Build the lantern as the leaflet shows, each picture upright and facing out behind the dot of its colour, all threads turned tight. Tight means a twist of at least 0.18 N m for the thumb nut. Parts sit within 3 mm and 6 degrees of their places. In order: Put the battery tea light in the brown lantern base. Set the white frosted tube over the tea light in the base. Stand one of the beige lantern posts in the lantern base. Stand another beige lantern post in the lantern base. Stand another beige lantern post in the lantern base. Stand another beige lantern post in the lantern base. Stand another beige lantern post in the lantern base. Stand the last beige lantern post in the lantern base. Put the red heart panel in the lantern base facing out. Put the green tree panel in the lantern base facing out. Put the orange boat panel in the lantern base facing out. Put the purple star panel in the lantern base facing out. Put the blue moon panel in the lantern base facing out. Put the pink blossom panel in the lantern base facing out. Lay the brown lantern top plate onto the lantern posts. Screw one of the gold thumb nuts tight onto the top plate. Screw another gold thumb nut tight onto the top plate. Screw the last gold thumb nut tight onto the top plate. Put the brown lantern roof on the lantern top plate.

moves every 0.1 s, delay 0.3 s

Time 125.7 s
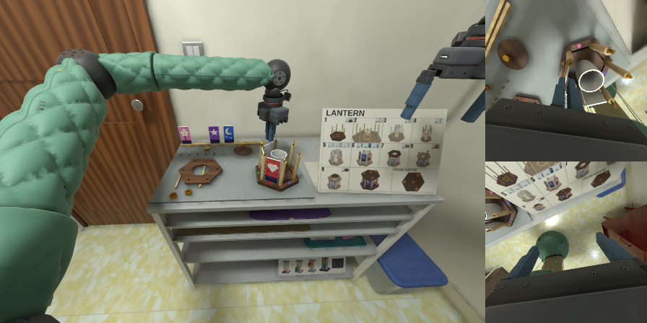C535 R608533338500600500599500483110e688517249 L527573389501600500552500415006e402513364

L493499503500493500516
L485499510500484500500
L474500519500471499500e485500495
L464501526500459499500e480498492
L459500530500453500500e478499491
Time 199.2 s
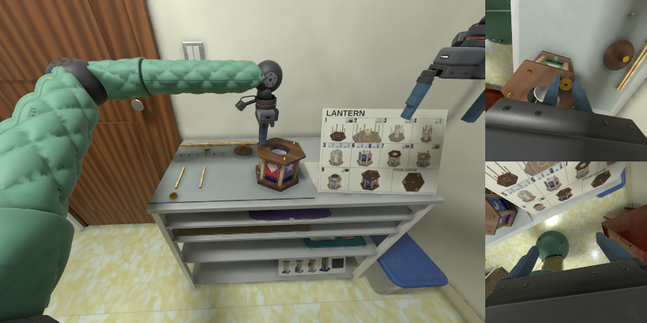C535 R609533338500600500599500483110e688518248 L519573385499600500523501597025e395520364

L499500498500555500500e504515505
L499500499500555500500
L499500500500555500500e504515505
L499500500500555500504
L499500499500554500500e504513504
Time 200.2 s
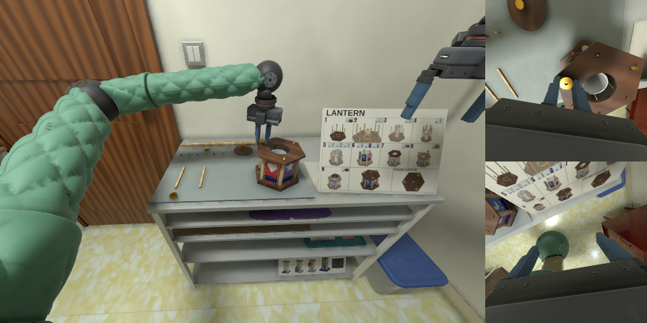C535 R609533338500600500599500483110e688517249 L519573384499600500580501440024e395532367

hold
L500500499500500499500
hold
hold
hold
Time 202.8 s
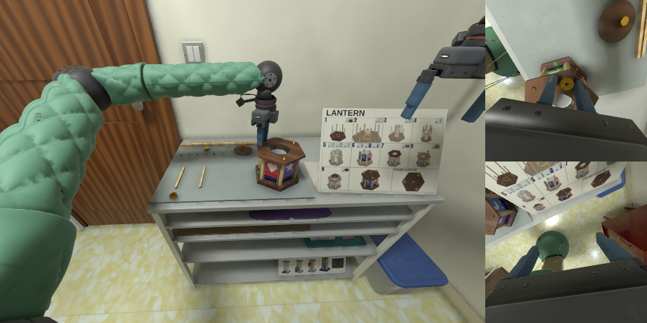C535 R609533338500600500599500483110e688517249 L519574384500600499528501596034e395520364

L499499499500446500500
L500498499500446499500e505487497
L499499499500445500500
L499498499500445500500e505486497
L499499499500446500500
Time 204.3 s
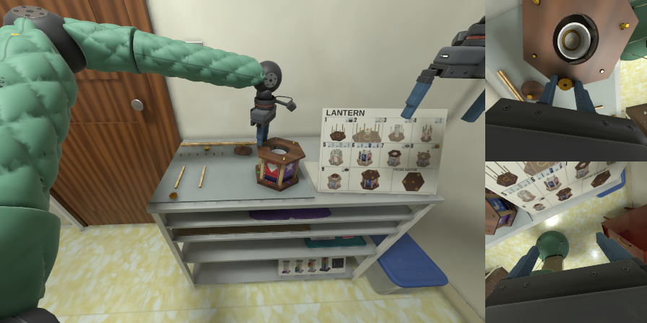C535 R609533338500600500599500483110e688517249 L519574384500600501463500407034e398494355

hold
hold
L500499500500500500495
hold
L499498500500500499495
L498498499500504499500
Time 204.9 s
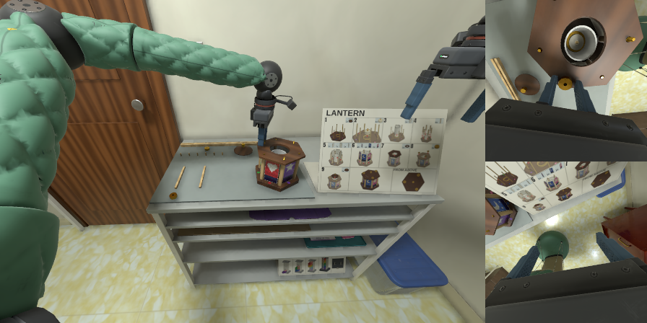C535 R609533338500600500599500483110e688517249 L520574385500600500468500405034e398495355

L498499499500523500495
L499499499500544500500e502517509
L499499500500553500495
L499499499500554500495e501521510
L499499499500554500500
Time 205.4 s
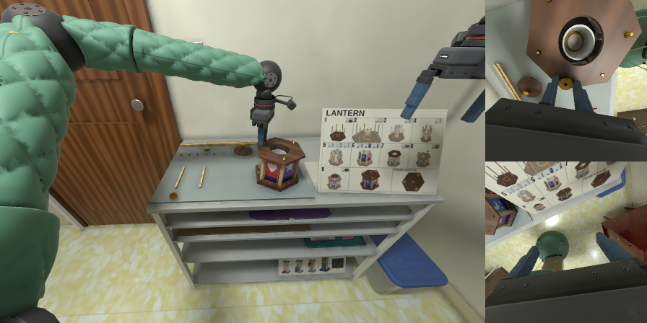C535 R608533338500600500599500483110e688517249 L519574385500600500445500416029e397498357

L499499499500556500500e501520509
L500499500500554499500
L500499500500555499495e502519508
L499500499500554500500
L500500499501554500495e503518508
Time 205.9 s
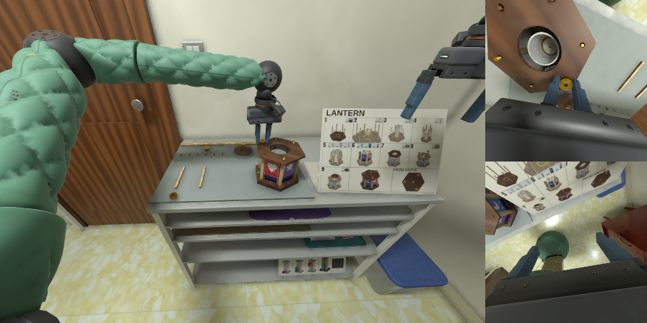C535 R609533338500600500599500483110e688517249 L519573385500600499400500505024e395508360

L500500499500554499504
L500500498500555499500e503519507
L500500498500555500500
L500500498500556500500e504516506
L500500498499556500500
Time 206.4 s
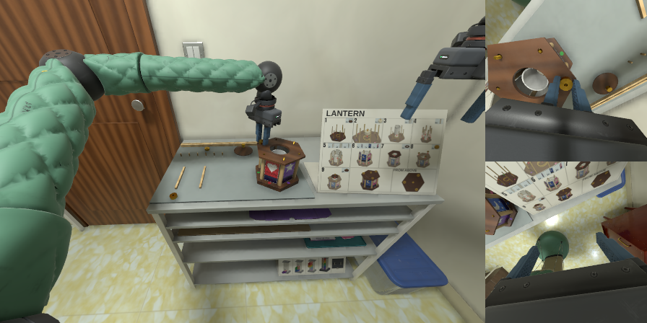C535 R609533338500600500599500483110e688518249 L519574385500600500462500593024e395516363

L500500497499554500500e504516506
L500500498499555499500
L501500498499555499500e503515505
L501500498500554500500
L500500498500556500500e505515505
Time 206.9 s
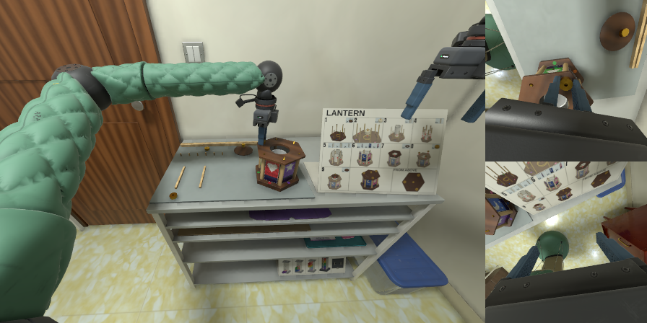C535 R609533338500600500599500483110e688518248 L519574385499600500553500585024e395524365

L500500498499556499500
L500500498499555499500e503514504
L500500498500554500500
L500501498500554500500e504513504
L500501498500555500500
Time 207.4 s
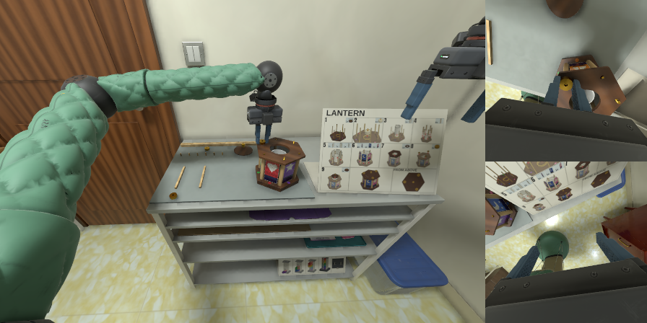C535 R609533338500600500599500483110e688517248 L519574385499600500600501497024e395529366

L499501498499552500500e502512503
L499501498499532500500
L499501498500510500500
L499501498500502500500
hold
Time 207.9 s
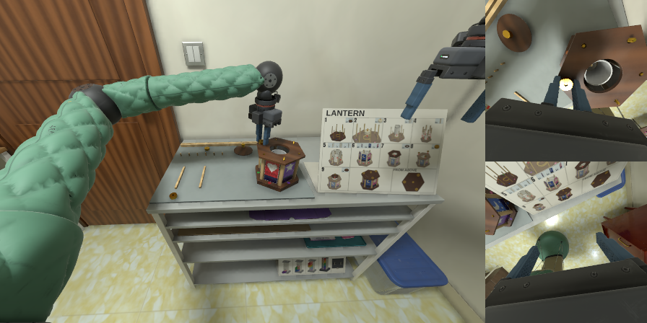C535 R609533338500600500599500483110e688518249 L519574385500600501554501416024e395533367

hold
L499500498500499500510
L499499498500496500500
L499499498500477500500
L499499499500456499500e502496500
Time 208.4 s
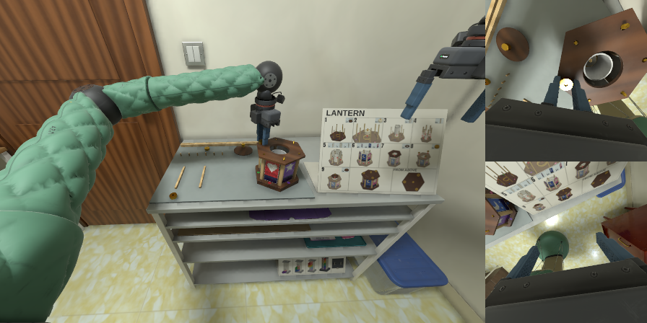C535 R609533338500600500599500483110e688518249 L520574385500600501550501414024e395534367

L499499499500446499500
L499498499500445500500e504492500
L499499499500446500500
L499498499500444500500e503490499
L499498499500445500500
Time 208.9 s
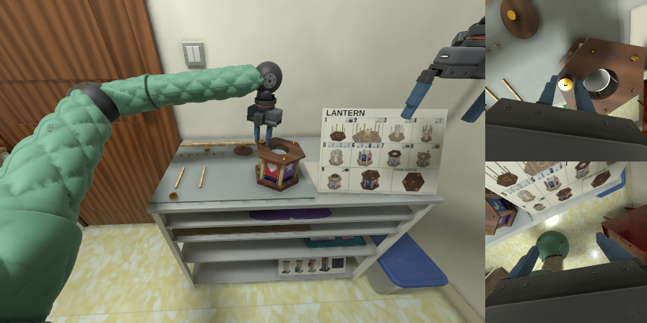C535 R609533338500600500599500483110e688517249 L520574385500600500593500462034e395530366

L499498499500446500500e504493500
L499499499500446500500
L499498500500445500500e503491499
L499499499500445499500
L499499499500445500500e502489498
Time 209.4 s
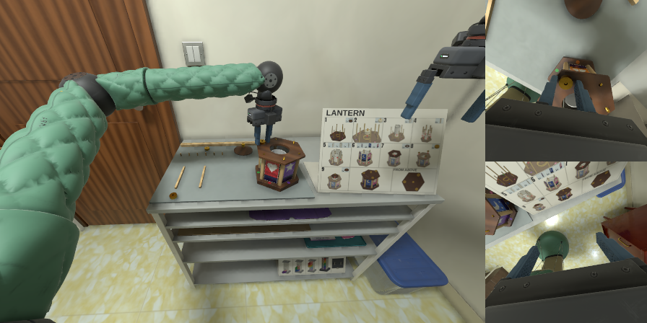C535 R609533338500600500599500483110e688517249 L520574384499600500579501561034e395525365

L499498499500445500500
L499498499500445500500e504488498
L499499499500444500500
L499499499500445500500
L499498499500445500500e504489498
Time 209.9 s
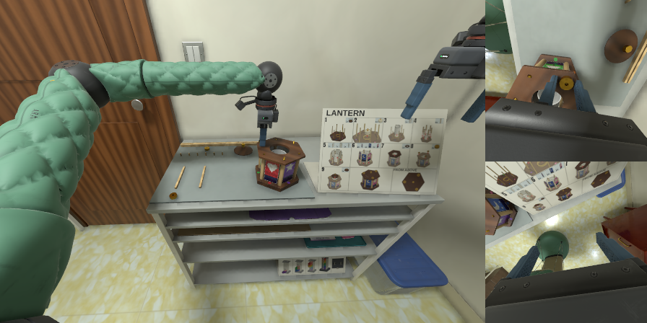C535 R609533338500600500599500483110e688517249 L520574384500600500487500599034e395517363

L499498499500446500500
L499498499500445500500e505487497
L499499499500446500500
L499498500501445500500e505487497
L499499500501446499500e506486497
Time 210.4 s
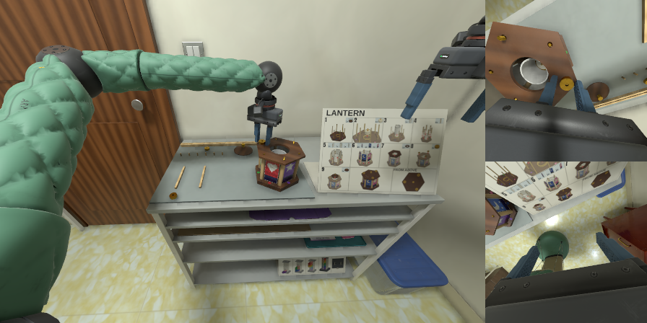C535 R609533338500600500599500483110e688518249 L520574384500600499408500539034e396509361

L499498499500445499500
L498499499500445500500e507486496
L499498499500446500500
L499498499500449500500e508485496
L499499499500468500500
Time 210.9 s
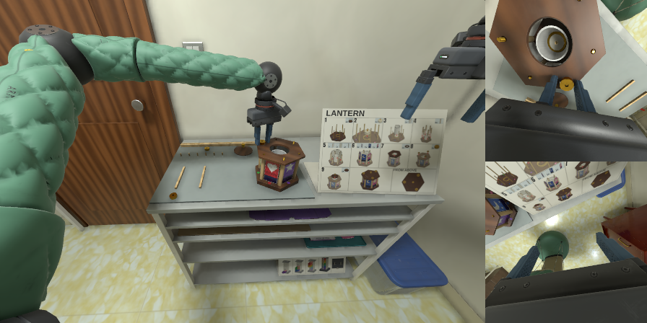C535 R609533338500600500599500483110e688517249 L520574385500600500427500432034e397500357

L499498499500489500500
L499499499500498499500
hold
hold
hold
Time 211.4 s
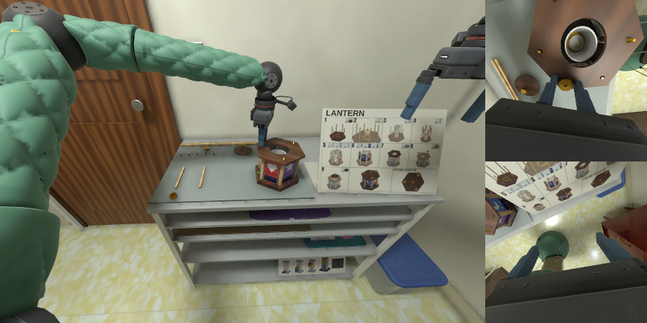C535 R608533338500600500599500483110e688517249 L520574385500600500467500405034e398495356

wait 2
L498498500500500500495
hold
L499498499500500501495
L499499499500504501495
L499499499500523500500
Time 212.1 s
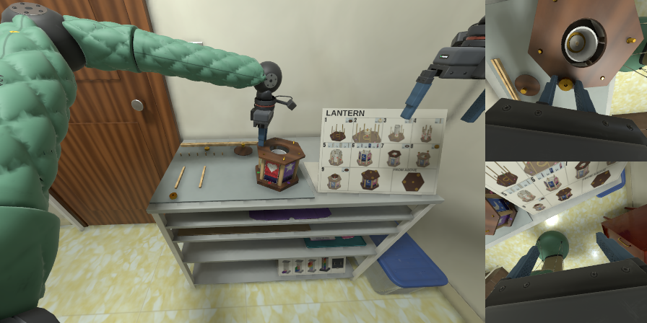C535 R609533338500600500599500483110e688517249 L519574385500600500468500405029e398496355

L498499499500543499495e499518508
L498499500500551500495
L499500500500554500500e501520510
L499500500500553500495
L499500500501553499504e501521509
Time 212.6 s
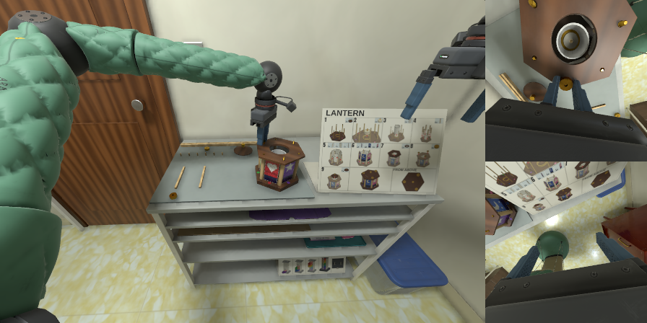C535 R608532338500600500599500483110e688517249 L519574385500600500424500435025e397501358

L500500500500553499500
L500500500500555500500e502519508
L500500499500553500500
L500501499500554499500e502518507
L500501499500554499500
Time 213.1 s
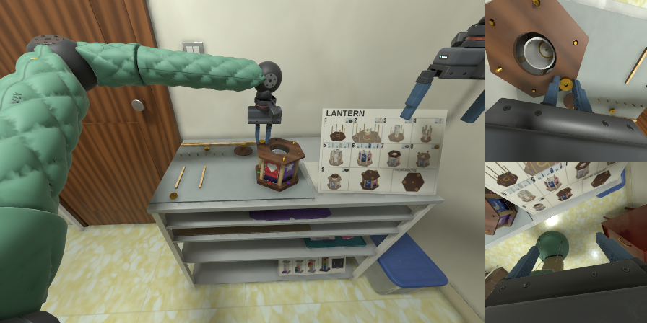C535 R609533338500600500599500483110e688518249 L519574385500600500402500521025e395510361

L500501499500554499500e503518507
L501501498500553500500
L501501498500553500500e505518507
L500501498499554500500
L499501498499550500504e503515505
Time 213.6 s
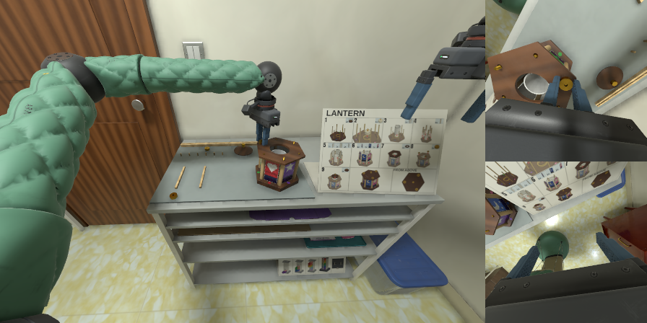C535 R609533338500600500599500483110e688518249 L519574385500600500467500594025e395517363

L499501498500530499500
L499501498500510499500
hold
hold
hold
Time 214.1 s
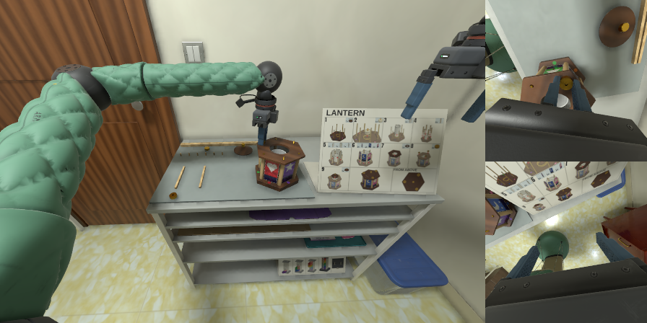C535 R609532338500600500599500483110e688517249 L519574385500600500543500590024e394522364

hold
L499502498499505500490
L499503498499510500500
L499503498500512500500
L499503498500512500500
L499503498500512500500
L499503498500512500500
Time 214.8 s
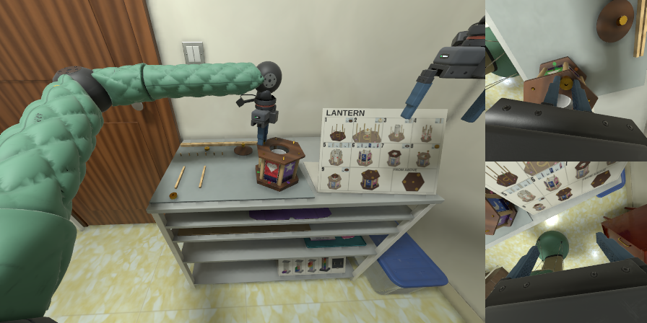C535 R609532338500600500599500483110e688517249 L520574385500600500552500586024e394523365

L499503498500512500500e505505503
L499503498500512500500
L499503498499512500500
L499503498499512500500
L499503498500512500500
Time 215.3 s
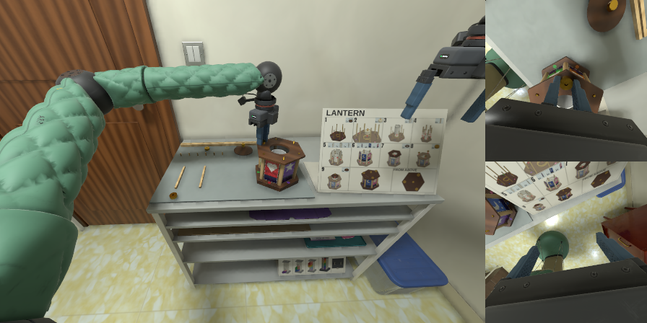C535 R609533338500600500599500483110e688518249 L520574385500600500570500571023e394525365

L499503498500512500500
L499503498500512500500e504504502
L499503498500512500500
L499503498500512500500
L499503498499512500500
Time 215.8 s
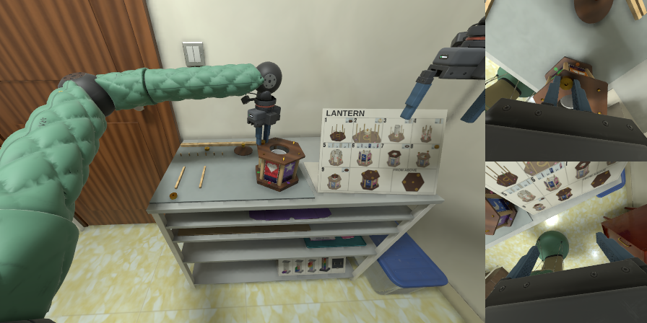C535 R609533338500600500599500483110e688518249 L519574385500600500585500553023e395526365

L499503498499512500500
L499502498500512500500
L499502498500512500500
L499502498500512500500
L499502498500512500500e504503502
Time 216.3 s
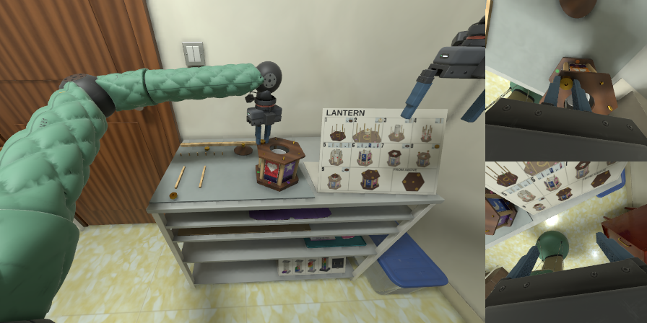C535 R609532338500600500599500483110e688517249 L519574385500600500595500530023e395527366

L500502498500512500500
L500502498500509500500
L500502498499506500500
L499499499500499500500
hold
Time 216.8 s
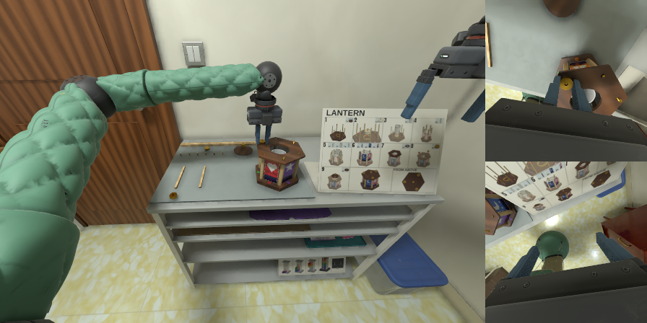C535 R609532338500600500599500483110e688517249 L519574385500600500599500510023e395528366

hold
hold
hold
L499501499
L499503499500501500500
L499503499500508500500
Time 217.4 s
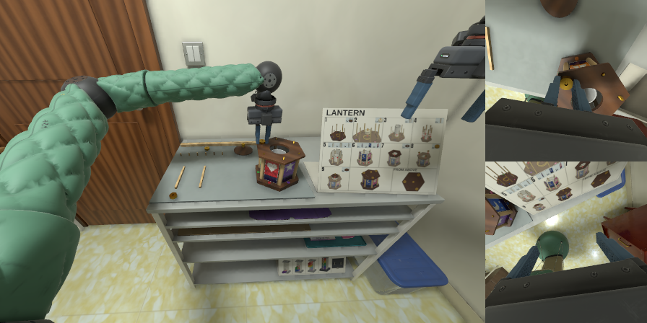C535 R609532338500600500599500483110e688517249 L519574385500600500599500510023e395528366

L499503499500514500500
L499503499500510500500
hold
hold
L499503499500505500500
L499503499500509500500
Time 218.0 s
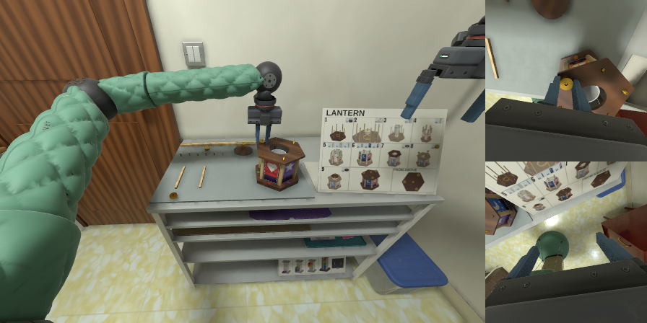C535 R609532338500600500599500483110e688517249 L519574385500600500600500497023e395529366

L499503499500507500500
hold
hold
L499500499
L499498499
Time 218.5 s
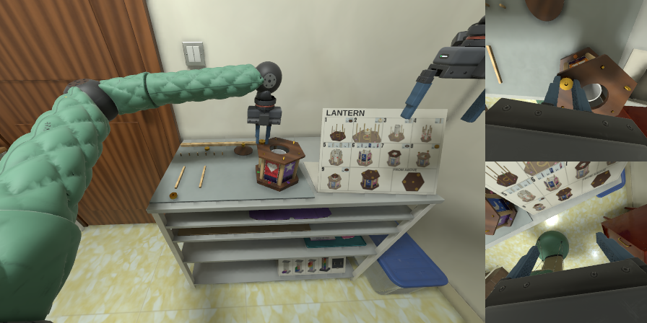C535 R609532338500600500599500483110e688517249 L519574385500600500599500489023e395530366

hold
hold
L499497499500500500519
Le503499501
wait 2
L499498500
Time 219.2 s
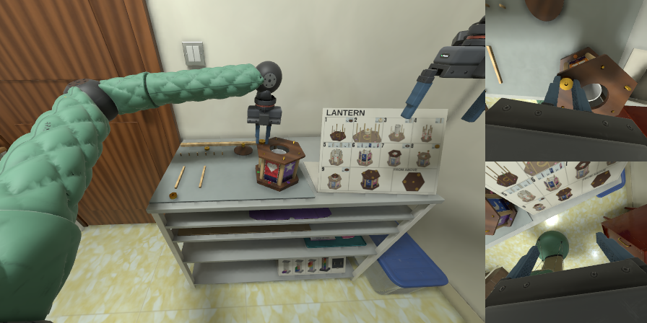C535 R609532338500600500599500483110e688517249 L519574385500600500599500489038e395529366

L499492500
L498484500500495500500
L491480503500479500500
L483482509500464499500e491489494
L469498519500455499500e479495490
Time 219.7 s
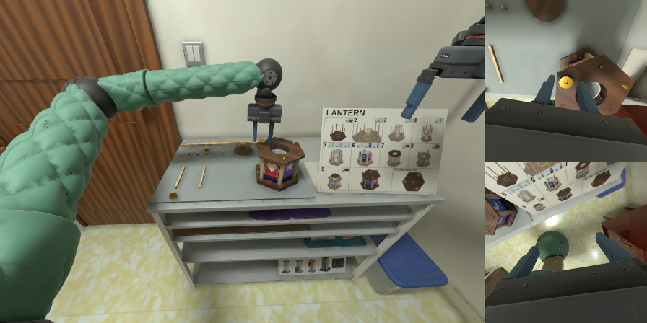C535 R609532338500600500599500483110e688517249 L519570385500600500600500492042e395527366

L458514526500451500500e472505489
L453523529500450500500e470512489
L454523530500450500500e473511489
L454523529500450500500e475512489
L453523529500450500500e477511489
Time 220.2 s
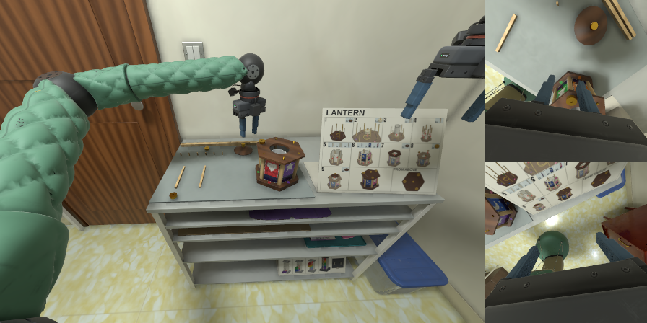C535 R609532338500600500599500483110e688517249 L500574398500600500567500575042e381526359

L455522528500451500500
L454523529500450500500
L455523528501452501500e483512491
L455522529501452501500e485509491
L460519525500456500500e488509493
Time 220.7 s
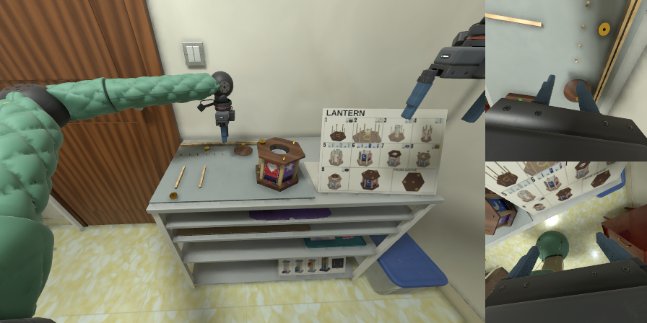C535 R609532338500600500599500483110e688518249 L478586413500600499487501599042e366532352

L464518521500461500500e492510496
L474518515501468500500e496511499
L485518509500474500500e499511501
L493514504500482500500e504507504
L497508501501490500500
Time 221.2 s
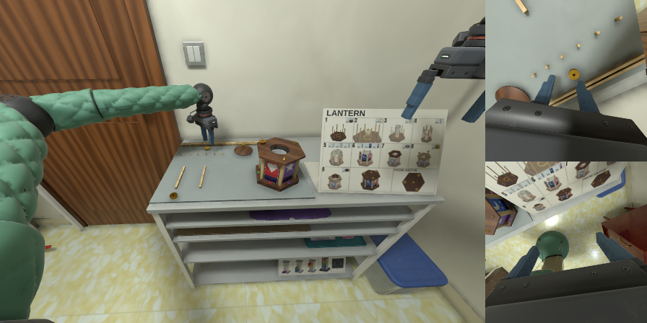C535 R609532338500600500599500483110e689518248 L458597426500600500421500561042e358536347

L499503499501496500500
L500499499500499500500
hold
hold
hold
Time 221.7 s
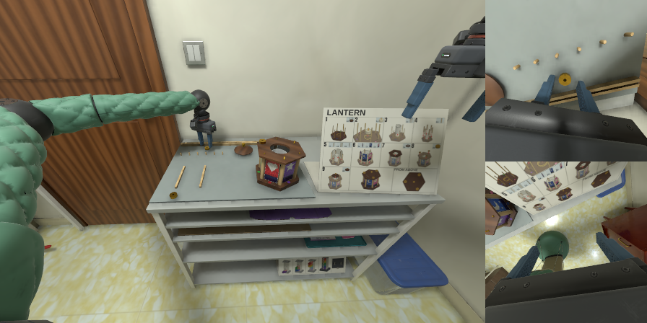C535 R609532338500600500599500483110e688517248 L456602427500600500411500545042e358538347

hold
hold
hold
L500499499
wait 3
L500503499
L501508499
L501510499
L500509499
hold
